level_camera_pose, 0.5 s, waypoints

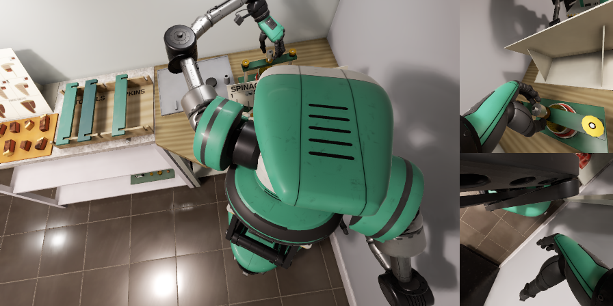R 350 994 107, 24 46 -86, -3 89 46, 96, tips 15 -12 123, 21 106 124, 4 106 125, -13 107 122, -28 104 102. L 105 726 750, 0 100 0, -80 0 60, 37, tips 15 -21 124, 24 -72 125, 7 -74 126, -10 -41 59, -22 -40 54. Base. Camera 1778, -7 91 40, 100 8 0
R587748277524546414497589546096t500500500i500500500m500500500r500500500l500500500 L526682438500600500420500560037t500500500i500500500m500500500r500500500l500500500 B500500500

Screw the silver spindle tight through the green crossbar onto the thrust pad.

L526681437500600500406500466039t500501500i500498500r500501506l501501505
